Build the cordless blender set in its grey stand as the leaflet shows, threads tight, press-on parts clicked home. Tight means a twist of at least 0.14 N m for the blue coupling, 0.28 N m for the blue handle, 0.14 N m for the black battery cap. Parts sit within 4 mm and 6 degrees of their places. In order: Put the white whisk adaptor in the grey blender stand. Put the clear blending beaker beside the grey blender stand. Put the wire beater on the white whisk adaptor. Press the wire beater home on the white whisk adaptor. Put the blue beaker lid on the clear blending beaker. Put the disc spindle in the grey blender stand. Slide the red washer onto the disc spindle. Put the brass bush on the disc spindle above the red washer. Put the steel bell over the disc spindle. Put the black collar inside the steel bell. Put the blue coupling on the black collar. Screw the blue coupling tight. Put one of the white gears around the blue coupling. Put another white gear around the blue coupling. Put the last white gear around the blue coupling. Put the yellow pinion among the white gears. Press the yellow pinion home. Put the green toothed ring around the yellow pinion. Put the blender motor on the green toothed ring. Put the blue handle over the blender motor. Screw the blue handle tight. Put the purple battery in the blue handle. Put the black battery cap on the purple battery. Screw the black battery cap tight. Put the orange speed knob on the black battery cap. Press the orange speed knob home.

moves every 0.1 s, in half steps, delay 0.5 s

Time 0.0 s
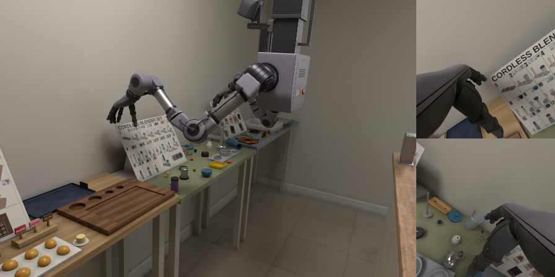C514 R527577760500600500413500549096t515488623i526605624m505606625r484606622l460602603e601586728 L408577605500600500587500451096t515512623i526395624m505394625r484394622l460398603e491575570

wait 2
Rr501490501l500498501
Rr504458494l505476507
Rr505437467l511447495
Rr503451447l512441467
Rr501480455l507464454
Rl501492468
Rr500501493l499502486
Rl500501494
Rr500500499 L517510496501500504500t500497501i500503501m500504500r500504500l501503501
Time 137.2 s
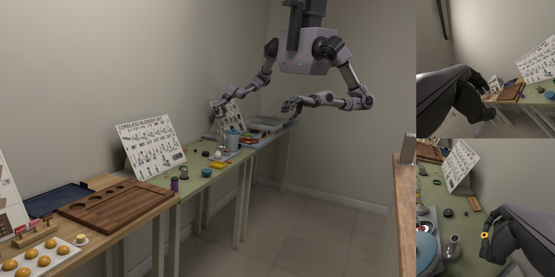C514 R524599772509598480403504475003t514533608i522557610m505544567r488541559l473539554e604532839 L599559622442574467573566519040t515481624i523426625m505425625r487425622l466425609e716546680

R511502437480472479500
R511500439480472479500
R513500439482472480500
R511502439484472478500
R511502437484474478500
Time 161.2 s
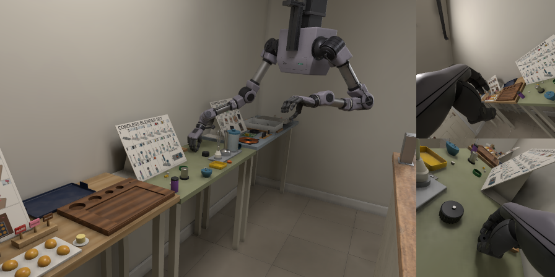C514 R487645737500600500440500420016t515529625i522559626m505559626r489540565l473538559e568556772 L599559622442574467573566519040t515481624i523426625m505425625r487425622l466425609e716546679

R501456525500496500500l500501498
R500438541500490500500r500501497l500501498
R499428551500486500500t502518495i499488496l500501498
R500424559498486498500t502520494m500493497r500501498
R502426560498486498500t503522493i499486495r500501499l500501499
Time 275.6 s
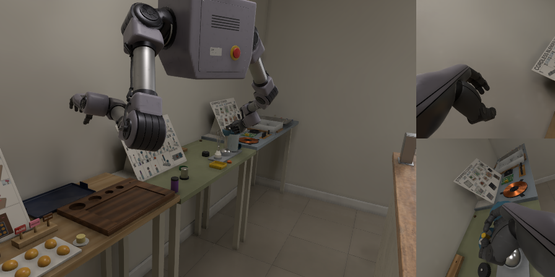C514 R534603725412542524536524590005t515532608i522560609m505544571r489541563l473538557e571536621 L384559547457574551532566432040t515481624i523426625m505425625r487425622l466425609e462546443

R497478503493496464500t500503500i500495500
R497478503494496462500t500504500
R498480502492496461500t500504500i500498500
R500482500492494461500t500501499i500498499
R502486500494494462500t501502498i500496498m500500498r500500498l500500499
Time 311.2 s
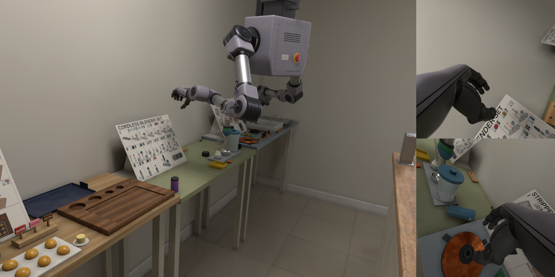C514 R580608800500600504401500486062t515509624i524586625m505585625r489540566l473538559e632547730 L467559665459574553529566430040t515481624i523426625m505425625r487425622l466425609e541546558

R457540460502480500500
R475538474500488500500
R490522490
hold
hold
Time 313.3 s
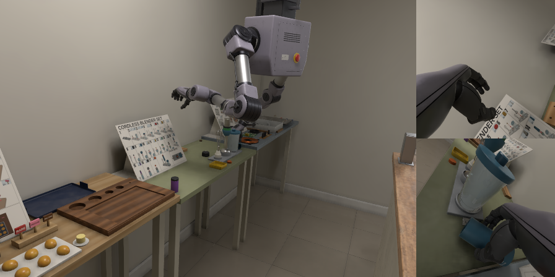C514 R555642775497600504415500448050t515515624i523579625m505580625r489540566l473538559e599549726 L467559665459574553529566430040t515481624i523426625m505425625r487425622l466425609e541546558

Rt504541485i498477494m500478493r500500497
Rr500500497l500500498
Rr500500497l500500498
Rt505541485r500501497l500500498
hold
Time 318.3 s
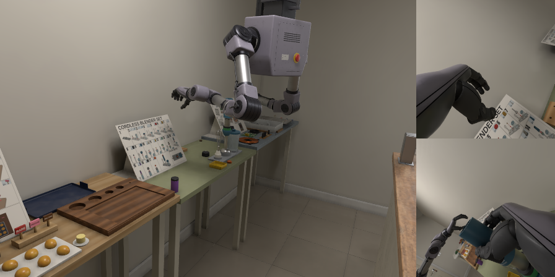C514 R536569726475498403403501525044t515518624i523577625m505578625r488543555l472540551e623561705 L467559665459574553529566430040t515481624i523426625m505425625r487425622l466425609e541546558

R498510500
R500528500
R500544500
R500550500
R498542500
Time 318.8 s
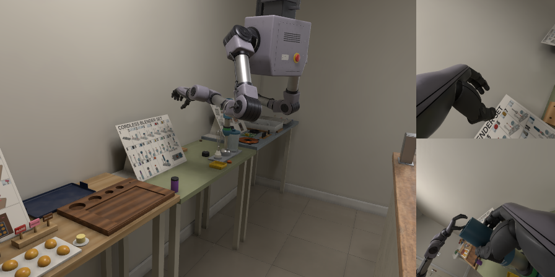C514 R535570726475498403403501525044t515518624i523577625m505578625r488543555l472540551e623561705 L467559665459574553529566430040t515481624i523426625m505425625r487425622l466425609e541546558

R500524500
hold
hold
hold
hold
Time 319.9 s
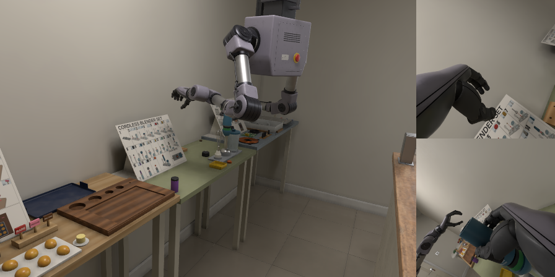C514 R536582726475498403403501525044t515518624i523577625m505578625r488543555l472540551e619561705 L467559665459574553529566430040t515481624i523426625m505425625r487425622l466425609e541546558

R500504500
R500504500
R500504500
R500504500
R500506500
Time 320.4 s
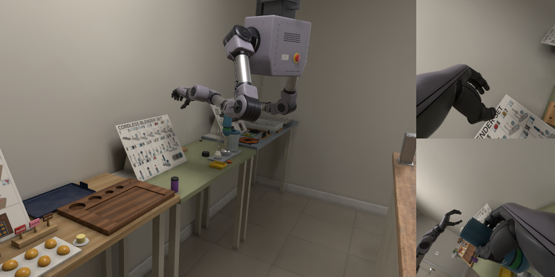C514 R536583725475498403403501525044t515518624i523577625m505578625r488543555l472540551e619561705 L467559665459574553529566430040t515481624i523426625m505425625r487425622l466425609e541546558

R500508500
R498510500
R500512500
R500512500
R500510500
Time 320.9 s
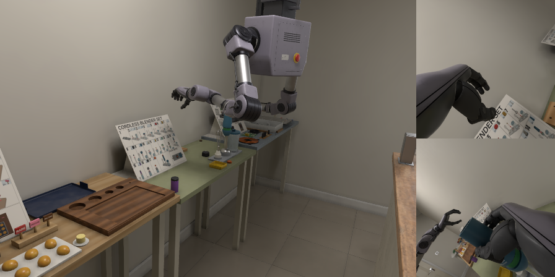C514 R536585725475498403403501525044t515518624i523577625m505578625r488543555l472540551e618561705 L467559665459574553529566430040t515481624i523426625m505425625r487425622l466425609e541546558

R500508500
R500506500
hold
hold
hold
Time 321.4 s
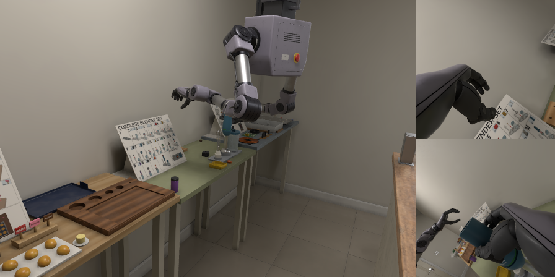C514 R536588725475498403403501525044t515518624i523577625m505578625r488543555l472540551e617561706 L467559665459574553529566430040t515481624i523426625m505425625r487425622l466425609e541546558

R500500500t504532491i499483496m500483495
Rt501511498i500494499m500494499
Rt500499500i500501500m500501500
hold
Ri500501500
Rt500501500m500501500
Rt500498500i500503500m500503500
Rt500493500i501506500m500506500r500499503l500499502
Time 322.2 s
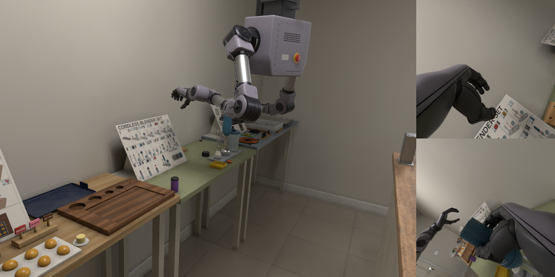C514 R536589725475498403403501525046t515517624i523577625m505578625r488543555l472540551e616561706 L467559665459574553529566430040t515481624i523426625m505425625r487425622l466425609e541546558

Rr500497506l501498505
Rt500497500i500502500m500502500r500498507l501498505
R501500504t500501500i500498500m500499500r500499506l500499505
R508496530i500497500m500497500r500500504l500500504
R515490556m500497500r500500503
R520486561506502499500
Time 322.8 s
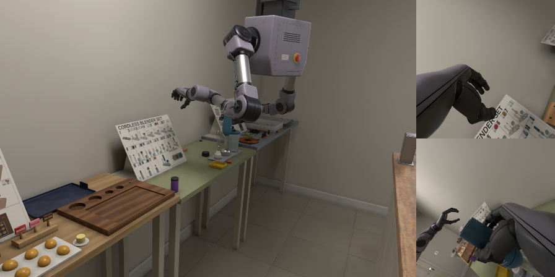C514 R536589725475498403403501525058t515511624i524583625m505584625r488542557l472539552e616561706 L467559665459574553529566430040t515481624i523426625m505425625r487425622l466425609e541546558

R523488548511502496500t500501500
R525492538515502495500
R521492537513502497500
R513494525509500498500
hold
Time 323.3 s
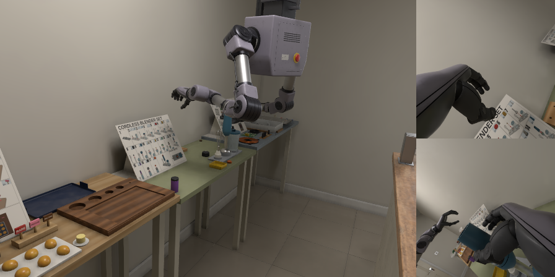C514 R538587733475499403403501525057t515511624i524582625m505583625r489540565l473538559e616559711 L467559665459574553529566430040t515481624i523426625m505425625r487425622l466425609e541546558

R500500498500500500500
hold
hold
Rt500498501i500503501m500501501r500499501
Rt500490501i501511501m500507501r500498514l501498506
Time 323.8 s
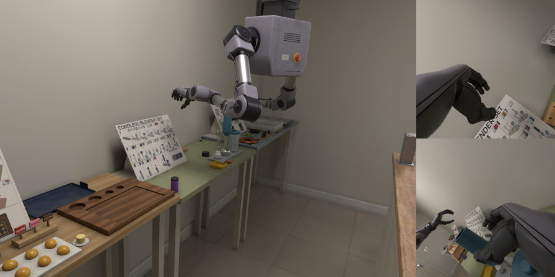C514 R542586742474509404404501526056t515512624i524582625m505582625r489540566l473538559e620556718 L467559665459574553529566430040t515481624i523426625m505425625r487425622l466425609e541546558

Rt500482500i502518500m500516501r500507537l500500526
Rt501481498i502517498m500520499r497544552l496525546
Rt501487497m500516498r495561539l489555539
Ri501506499m500508499r496549515l488557515
Rm500503500r498523500l493534497
Rt500499500r499512498l497516494
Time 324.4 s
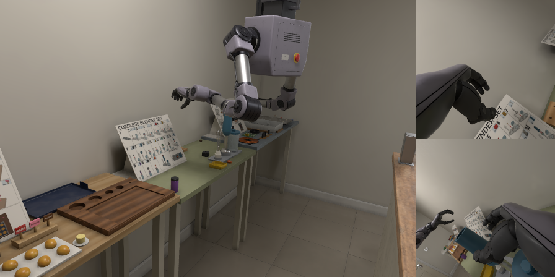C514 R542586742474509404404501527063t515508625i524587626m505585626r489539570l473537561e620556718 L467559665459574553529566430040t515481624i523426625m505425625r487425622l466425609e541546558

hold
hold
Rl500501499
Rt500504501i500496501m500499500r500499500
R516494520511502498500t500510502i499492502m500496500r500496500l500498501
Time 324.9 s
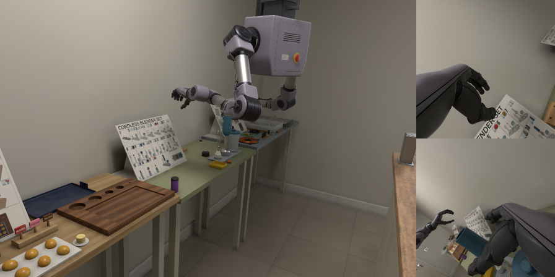C514 R542586742474509404404501527096t515488623i526606624m505606625r484600623l462596606e620556718 L467559665459574553529566430040t515481624i523426625m505425625r487425622l466425609e541546558

R539486547526504493500t500512501i499490501m500493500r501493500l501495503
R555480567535504489500t500512500i499489500m500490500r501491500l502493504
R558480572535504489500t500511500i499490500m500490500r501490500l501494503
R557480569535506489500t500505500i500496500m500489500r501490500l501494503
R557480569535506489500t500504500i500496500m500494500r501490500l502493503
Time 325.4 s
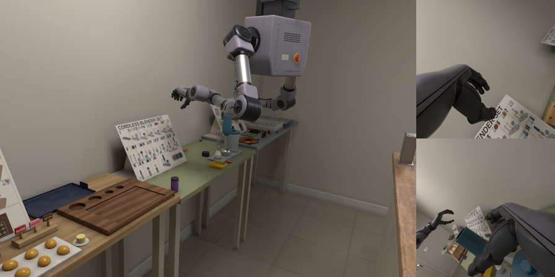C514 R542586742474509404404501527096t515489623i526605625m505606625r484606622l460601603e620556718 L467559665459574553529566430040t515481624i523426625m505425625r487425622l466425609e541546558

R555480567535504489500i500497500m500495500r500496500l501497501
R555480569535504489500i500501500m500499500r500497500l501497501
R557480569535506487500t500509500i500498500m500498500l501497500
R557482567535506487500t499500500i500498500m500498500l500499500
R555482567535504487500t500504500i500498500l500500499
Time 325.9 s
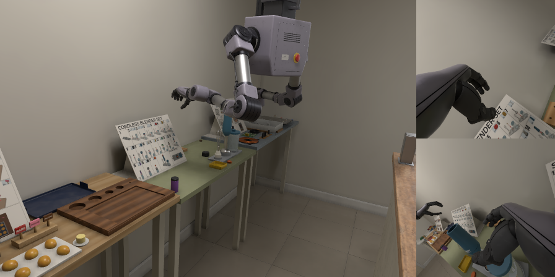C514 R556582758472539412405501531070t516506624i524589626m505592625r485592622l462593608e633550725 L467559665459574553529566430040t515481624i523426625m505425625r487425622l466425609e541546558

R555482567535504487500t500496500i500499500l500498500
R557480567535506487500m500499500l499503499
R557482567534506485500
R556484565534506485500
R554484565536504485500
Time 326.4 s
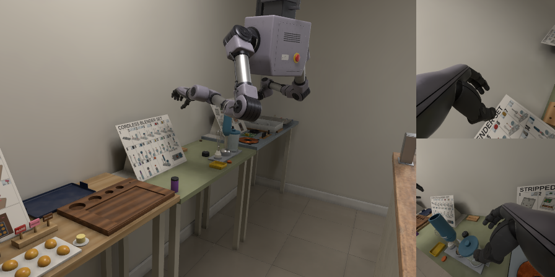C514 R571578777474568431407501536060t515512624i524586626m505587625r486586622l464583611e646541732 L467559665459574553529566430040t515481624i523426625m505425625r487425622l466425609e541546558

R554484565534504485500
R554484565534506485500
R550484562532506486500
R547486557530504486500
R539490547525504489500
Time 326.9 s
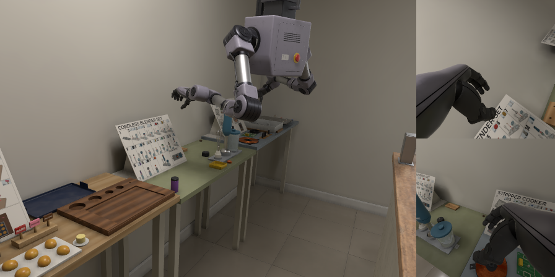C514 R586574796482589458409500541062t515509624i524585626m505586625r486586622l465582611e655531737 L467559665459574553529566430040t515481624i523426625m505425625r487425622l466425609e541546558

R527494534518502492500
R521496527514502493500
R519494525514502493500
R515496517509502494500
R507498508
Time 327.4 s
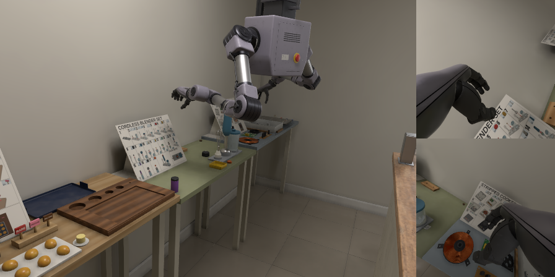C514 R602570816494599489411500545062t515508624i524585626m505585625r486586622l465582611e662524739 L467559665459574553529566430040t515481624i523426625m505425625r487425622l466425609e541546558

hold
hold
hold
B498503502
B493509506
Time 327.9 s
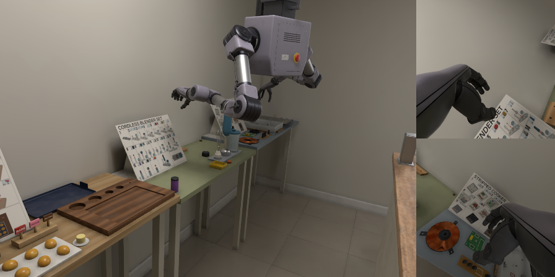C514 R607569822500600500411500546062t515508624i524585626m505585625r486586622l465582611e663523739 L467559665459574553529566430040t515481624i523426625m505425625r487425622l466425609e541546558

B487517511
B480525517
B475531522
B470538527
B465543530
B461547533
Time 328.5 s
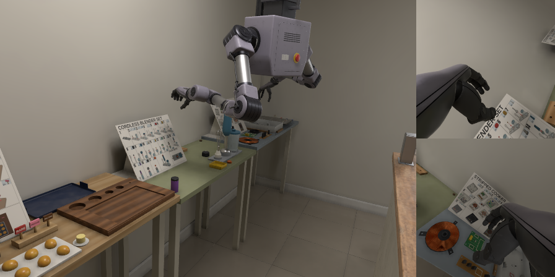C514 R605568821500600500411500546062t515508624i524585626m505585625r486586622l465582611e661523738 L466559663458574553530566431040t515481624i523426625m505425625r487425622l466425609e541546556

B458551536
B456553538
B455554538
B455554539
B457551537
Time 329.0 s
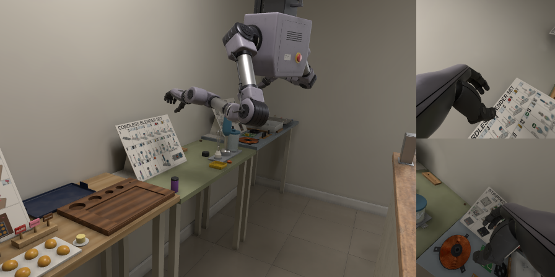C514 R583569797500600500407500537062t515508624i524585626m505585625r486586622l465582611e645523718 L460559626453574548536566434040t515481624i523426625m505425625r487425622l466425609e546546523

B459549535
B463546532
B466542530
B471536526
B477528520
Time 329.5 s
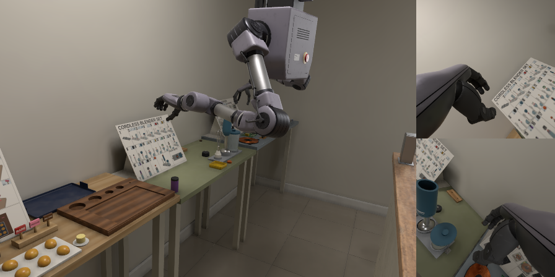C514 R555569759500600500403500524062t515508624i524585626m505585625r486586622l465582611e627523690 L457559572447574541545566440040t515481624i523426625m505425625r487425622l466425609e557546483

B482522516
B489514510
B495507505
hold
hold
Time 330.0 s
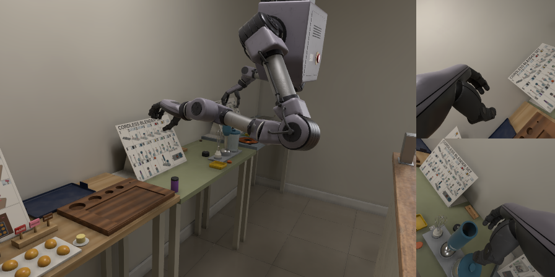C514 R538569730500600500401500514062t515508624i524585626m505585625r486586622l465582611e619523671 L460559534443574536551566444040t515481624i523426625m505425625r487425622l466425609e566546459

hold
hold
hold
hold
R506504509500502500500
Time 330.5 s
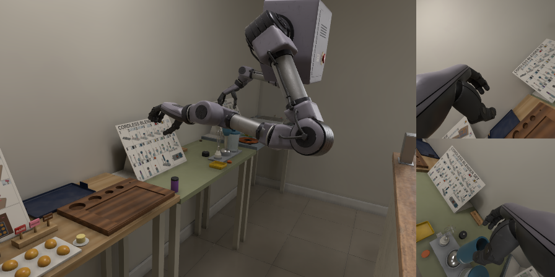C514 R533569720500600500401500510062t515508624i524585626m505585625r486586622l465582611e616523664 L462559522442574534553566446040t515481624i523426625m505425625r487425622l466425609e571546450

R513508517
R509506514500502500500
hold
hold
hold
hold
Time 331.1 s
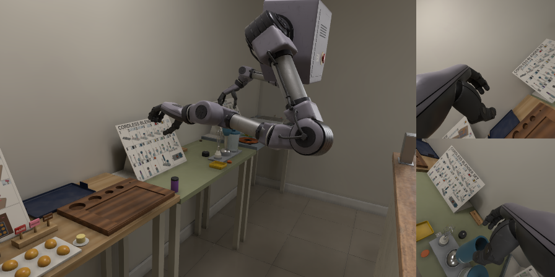C514 R534569722500600500401500511062t515508624i524585626m505585625r486586622l465582611e616522664 L462559522442574534553566446040t515481624i523426625m505425625r487425622l466425609e571546450

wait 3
R502500502
hold
R500500500
hold
R498514500
R498538500
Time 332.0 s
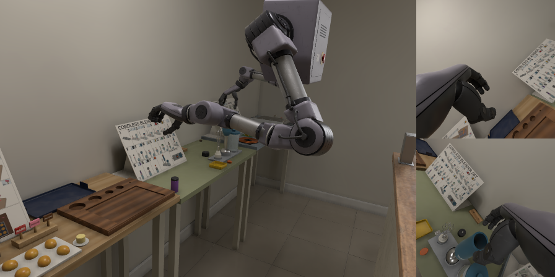C514 R535570723500600500401500512062t515508624i524585626m505585625r486586622l465582611e615522664 L462559522442574534553566446040t515481624i523426625m505425625r487425622l466425609e571546450

R498556498
R500564498
R500562500
R500560500
R500554500t500504500i500497500m500496500r500497500
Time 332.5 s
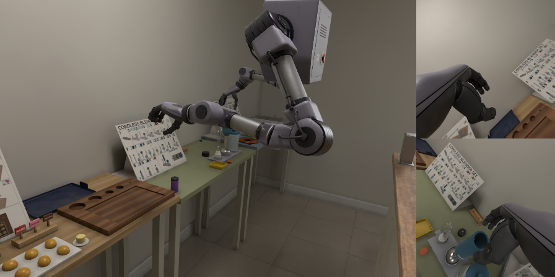C514 R535572723500600500401500512062t515508624i524585626m505585625r486586622l465582611e615523664 L462559522442574534553566446040t515481624i523426625m505425625r487425622l466425609e571546450

R500544500t500505500i500496500m500495500r500495500l500502498
R500528500t500505500i500496500m500495500r500495500
Rt500505500i500495500m500495500r500495500
Rt500499500i500495500m500495500r500495500l500498500
R500500500i500495500m500499500r500495500l501495500
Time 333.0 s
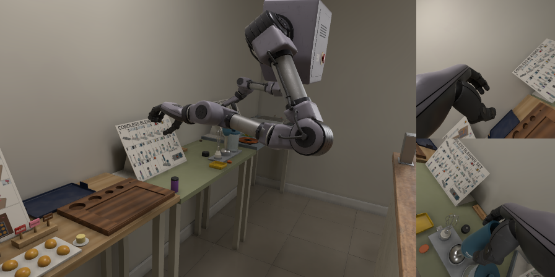C514 R535588723500600500401500512062t515509624i524585626m505585625r486586622l465582611e609531659 L462559522442574534553566446040t515481624i523426625m505425625r487425622l466425609e571546450

Ri499494500r500495500l501495500
Ri499494500r500495500l501496500
Rt501516499i499493499m500495499l501495500
Rt502533493i499485496m500490498l501494500
Rt503542486i498478493m500487496
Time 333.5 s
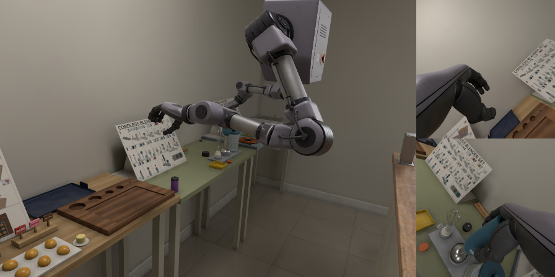C514 R535593723500600500401500512050t515513624i523578626m505579626r487577622l465582609e606534658 L462559522442574534553566446040t515481624i523426625m505425625r487425622l466425609e571546450

Rt503539487
Rt504540486i498475493m500483496r500494498l501497500
hold
R500504500
R501510496
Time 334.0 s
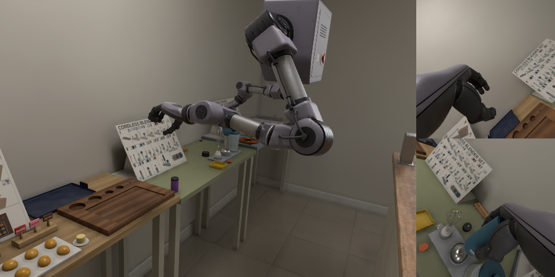C514 R535593723500600500401500512044t515518624i523575625m505578625r487572622l467573609e607534658 L462559522442574534553566446040t515481624i523426625m505425625r487425622l466425609e571546450

R504516493
R504522491
R504526491498518500500
R504530493498548500500t505541485m500485496
R502532492498568500500
